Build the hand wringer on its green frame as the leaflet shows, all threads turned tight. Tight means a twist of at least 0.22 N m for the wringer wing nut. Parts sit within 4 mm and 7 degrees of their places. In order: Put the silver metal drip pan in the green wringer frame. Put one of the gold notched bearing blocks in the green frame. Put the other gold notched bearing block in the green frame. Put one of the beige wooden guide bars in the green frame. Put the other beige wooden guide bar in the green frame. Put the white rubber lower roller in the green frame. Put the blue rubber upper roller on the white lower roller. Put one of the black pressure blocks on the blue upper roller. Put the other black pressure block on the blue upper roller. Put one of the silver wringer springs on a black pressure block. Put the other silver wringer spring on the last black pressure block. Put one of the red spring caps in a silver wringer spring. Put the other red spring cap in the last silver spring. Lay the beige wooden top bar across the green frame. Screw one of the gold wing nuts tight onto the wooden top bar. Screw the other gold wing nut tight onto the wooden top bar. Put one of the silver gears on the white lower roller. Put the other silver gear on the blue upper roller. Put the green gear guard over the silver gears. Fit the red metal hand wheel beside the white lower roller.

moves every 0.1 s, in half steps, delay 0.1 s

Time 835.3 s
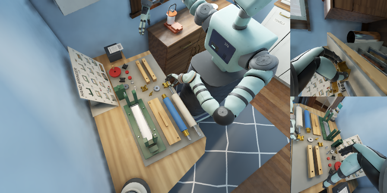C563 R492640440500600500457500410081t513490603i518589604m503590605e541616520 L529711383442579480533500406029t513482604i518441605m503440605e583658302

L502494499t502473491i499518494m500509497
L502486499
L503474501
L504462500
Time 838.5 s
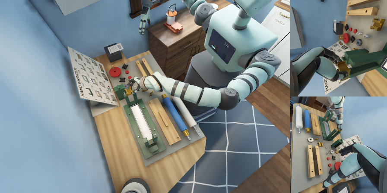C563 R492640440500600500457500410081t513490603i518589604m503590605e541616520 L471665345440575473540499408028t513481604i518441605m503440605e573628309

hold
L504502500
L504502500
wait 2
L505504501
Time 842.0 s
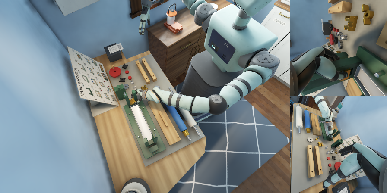C563 R492640440500600500457500410081t513490603i518589604m503590605e541616520 L471699346439575473540499408028t513481605i518441605m504440605e571646311

L504512500
Lt503473491
hold
hold
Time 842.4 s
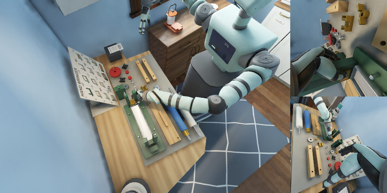C563 R492640440500600500457500410081t513490603i518589604m503590605e541616520 L471701346439575473540500408028t512481605i518441605m504440605e571648312

Lt501486497i500508498m500505499
Lt499500500i500501500m500501500
Lt500501500i500499500m500499500
Lt500501500i500498500m500498500
Lt500501500i500498500m500498500
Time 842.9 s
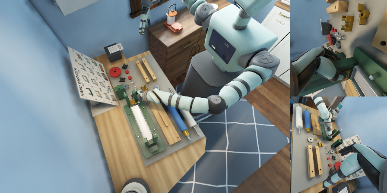C563 R492640440500600500457500410081t513490603i518589604m503590605e541616520 L471701346439575473540500408031t512483605i518440605m504440605e571648312

Lt500502500i500497500m500497500
Lt501506500i500495500m500495500
Lt501504500m500496500
Li500498500m500498500
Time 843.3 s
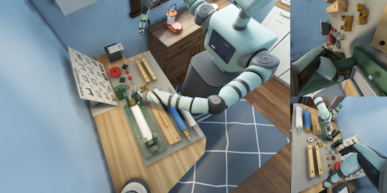C563 R492640440500600500457500410081t513490603i518589604m503590605e541616520 L471702346439575473540499408038t512486605i518436605m503435605e571648312

hold
L511492503t500499500
L524474509e505458485
L533462513
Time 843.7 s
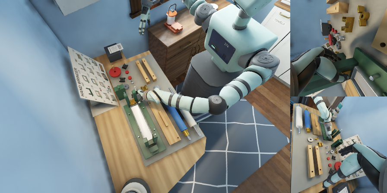C563 R492640440500600500457500410081t513490603i518589604m503590605e541616520 L472700346439575473540499408041t513487605i518435605m503434605e572647311

L538460515
L539466519503500494500t500502500i500498500m500499500
L535476529506500487500
L528490537509500479500
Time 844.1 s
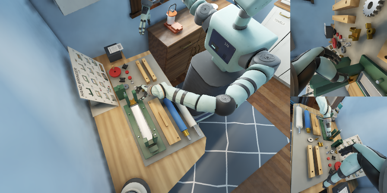C563 R492640440500600500457500410081t513490603i518589604m503590605e541616520 L480692350441577474540500408041t513487605i518434605m503434605e575638307

L519502542513498470500
L516512544515498466500
L513514543514500469500
L515514542514500469500
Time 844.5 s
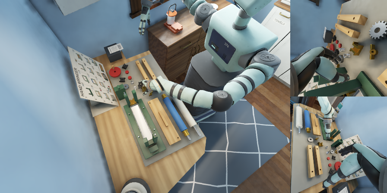C563 R492640440500600500457500410081t513490603i518589604m503590605e541616520 L484693360460590482541500409043t512489605i518433605m503433605e571636311

L515514542516500468500
L513518543516500468500
L513522543514498469500
L513528539514498471500
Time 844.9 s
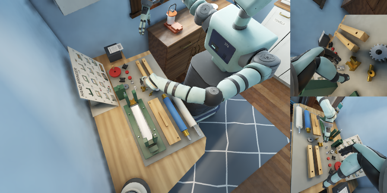C563 R492640440500600500457500410081t513490603i518589604m503590605e541616520 L487697370484598493541500409043t512489605i518433605m503433605e566641318

L512540532511500475500
L509536520507500484500
L506518506
hold
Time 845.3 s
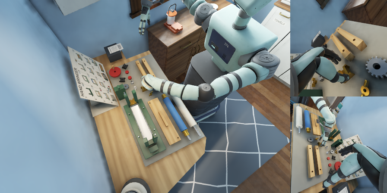C563 R492640440500600500457500410081t513490603i518589604m503590605e541616520 L489704377500600500542500409043t512489605i518433605m503433605e563647327

hold
L504516500e496498505
L503530501
L502530499
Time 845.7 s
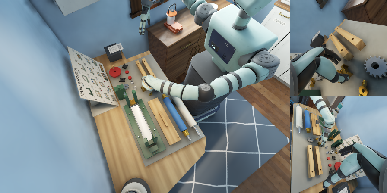C563 R492640440500600500457500410081t513490603i518589604m503590605e541616520 L489706377500600500542500409043t512489605i518433605m503433605e563648327

L502524499
L503514498
hold
hold
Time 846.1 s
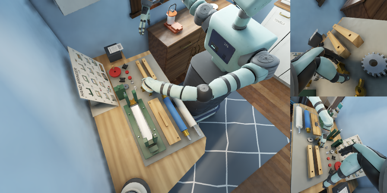C563 R492640440500600500457500410081t513490603i518589604m503590605e541616520 L489710377500600500542500409043t512489605i518433605m503433605e563651328

Lt500497500i500503500m500503500
Lt500495500i500505500m500505500
Lt500495500m500505500
Lt500495500i500505500m500505500
Lt500495500i500505500m500505500
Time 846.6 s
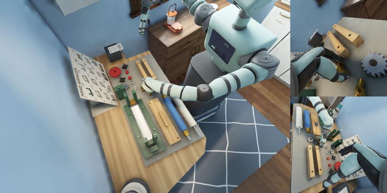C563 R492640440500600500457500410081t513490603i518589604m503590605e541616520 L489710377499600500542500409036t513485605i518437605m503437605e563651328

Lt500495500m500505500
Lt500499500i501500500m500501500
Lt501490498i500506499m500503499
Lt502479494i499512497m500507497
Lt503472490i499517495m500510496
